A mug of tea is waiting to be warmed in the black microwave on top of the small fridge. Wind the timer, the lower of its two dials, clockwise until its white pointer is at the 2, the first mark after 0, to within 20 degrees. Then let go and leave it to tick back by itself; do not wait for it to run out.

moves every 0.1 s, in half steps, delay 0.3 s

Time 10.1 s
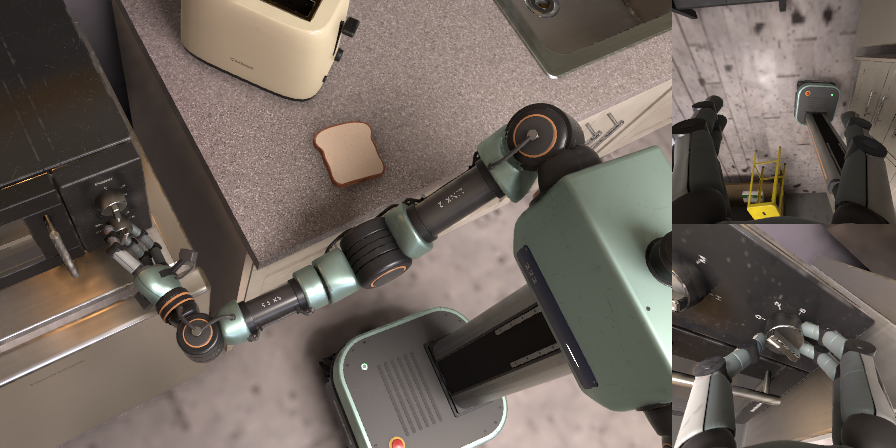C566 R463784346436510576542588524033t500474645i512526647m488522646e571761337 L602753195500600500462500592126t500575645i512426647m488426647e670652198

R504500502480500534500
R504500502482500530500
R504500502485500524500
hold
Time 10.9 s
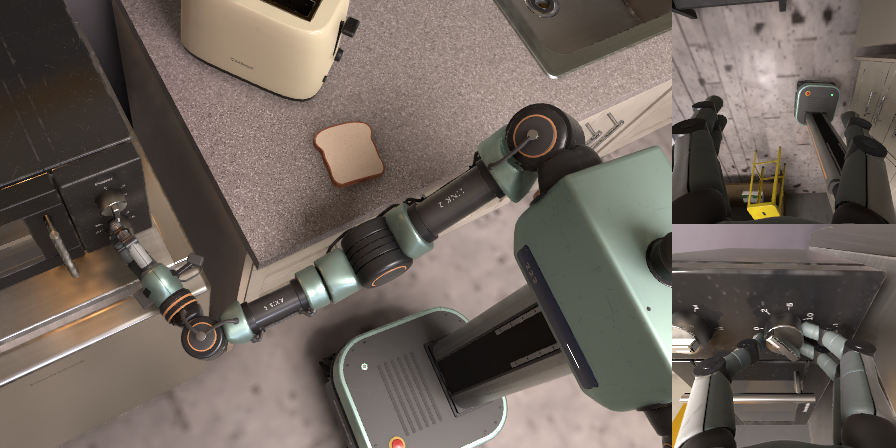C566 R463784346434501575505600503033t500474645i512526646m488522646e571761337 L602753195500600500462500592126t500575645i512426647m488426647e670652198

Rt500509497i500493498m500494498
R506500501t500499500i500501500m500501500
R506500501t500498500i500502500m500502500
R506500501t500498500i500503500m500503500
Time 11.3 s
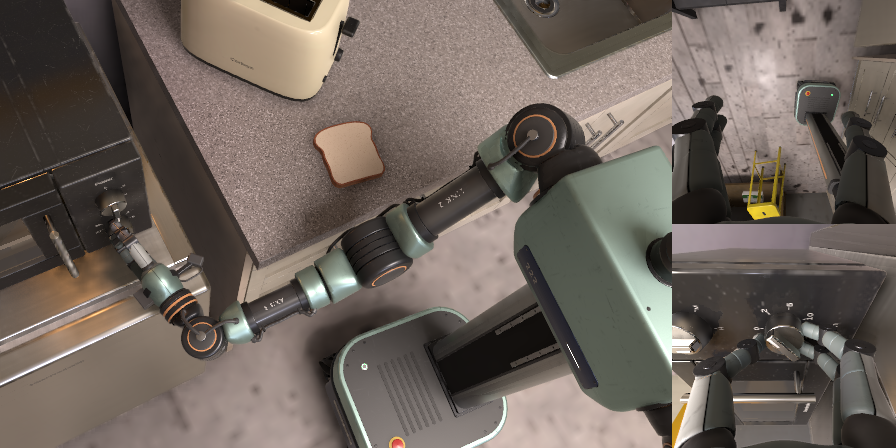C566 R463784346434501575505600503034t500474645i512526646m488522646e571761337 L602753195500600500462500592126t500575645i512426647m488426647e670652198

R508498497t500498500i500504500m500504500
R517498478t500491500i500510500m500512500
R527498457t500482499i500516500m500518500
R540496434t500486500i500513500
